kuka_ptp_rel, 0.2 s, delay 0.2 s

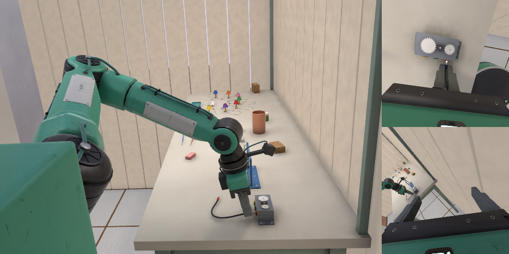R joints 47 22 -22 128 -113 79 24, 525 -33 1087, 41 84 -36, 79 -52 -31, 110. L joints 53 112 -75 122 88 -55 -167, 349 581 829, 21 1 -98, 0 -100 -1, 5. Torso joints 536. Camera 308 -167 1315, -10 94 -32, 99 8 -8

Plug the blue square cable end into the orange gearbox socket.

L: PTP_REL {A1 0.01, A2 -0.12, A3 0.17, A4 -0.04, A5 0.00, A6 -0.18, A7 0.11}
L: GRIP(0.0)
